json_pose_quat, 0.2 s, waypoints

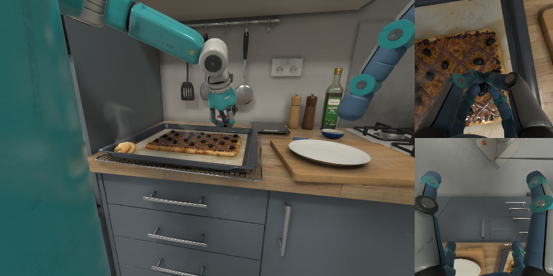R 285 55 216, 0 0 -100, 0 100 0, 126, tips 0 -73 123, 72 0 123, 0 72 123, -72 0 123. L 507 530 108, 45 28 -85, 89 -28 37, 11, tips 0 8 123, 7 0 123, 0 -16 123, -16 0 123. Camera 128 78 231, 53 79 -29, 83 -56 0
{"right": {"position": [0.285, 0.055, 0.216], "rotation": [0.001, 0.000, -1.000, 0.000], "gripper": 0.126, "thumb": [0.000, -0.073, 0.123], "index": [0.072, 0.000, 0.123], "middle": [0.000, 0.072, 0.123], "ring": [-0.072, 0.000, 0.123]}, "left": {"position": [0.507, 0.530, 0.108], "rotation": [0.032, 0.751, 0.601, 0.271], "gripper": 0.011, "thumb": [0.000, 0.008, 0.123], "index": [0.007, 0.000, 0.123], "middle": [0.000, -0.016, 0.123], "ring": [-0.016, 0.000, 0.123]}}

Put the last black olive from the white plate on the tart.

{"right": {"rotation": [0.000, 0.000, -1.000, 0.000]}, "left": {"position": [0.482, 0.570, 0.098], "rotation": [0.014, 0.718, 0.650, 0.249], "gripper": 0.000, "thumb": [0.000, 0.006, 0.122], "index": [0.005, 0.000, 0.122], "middle": [0.000, -0.014, 0.122], "ring": [-0.014, 0.000, 0.122]}}
